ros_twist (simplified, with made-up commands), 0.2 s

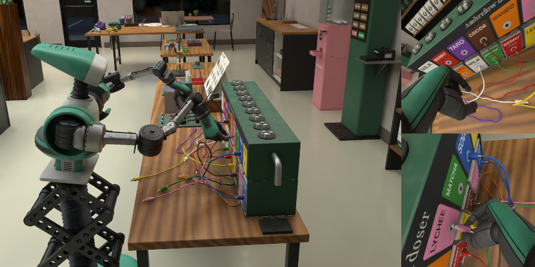R 655 59 199, 66 40 -63, 1 -85 -53, 2, tips 13 35 125, 15 60 126, 7 45 63, -10 43 55, -22 42 51. L 470 330 264, 0 0 -100, -98 -18 0, 13, tips 15 -27 124, 15 -67 126, 6 -44 74, -10 -40 66, -21 -39 60. Base. Camera 452 -1653 875, 5 93 -36, 100 -6 -2

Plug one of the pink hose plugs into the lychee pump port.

right_twist: {linear: {x: 0.000, y: 0.000, z: 0.000}, angular: {x: 0.00, y: 0.00, z: 0.00}}
right_gripper: {position: 0.000}
right_thumb: {thumb_x: 0.000, thumb_y: 0.000, thumb_z: 0.000}
right_index: {index_x: 0.000, index_y: 0.000, index_z: 0.000}
right_middle: {middle_x: 0.000, middle_y: 0.000, middle_z: 0.000}
right_ring: {ring_x: 0.000, ring_y: 0.000, ring_z: 0.000}
right_little: {little_x: 0.000, little_y: 0.000, little_z: 0.000}
left_twist: {linear: {x: 0.000, y: 0.000, z: 0.000}, angular: {x: 0.00, y: 0.00, z: 0.00}}
left_gripper: {position: 0.013}
left_thumb: {thumb_x: 0.000, thumb_y: 0.000, thumb_z: 0.000}
left_index: {index_x: 0.000, index_y: 0.000, index_z: 0.000}
left_middle: {middle_x: 0.000, middle_y: 0.000, middle_z: 0.000}
left_ring: {ring_x: 0.000, ring_y: 0.000, ring_z: 0.000}
left_little: {little_x: 0.000, little_y: 0.000, little_z: 0.000}
cmd_vel: {linear: {x: -0.002, y: 0.000}, angular: {z: 0.00}}
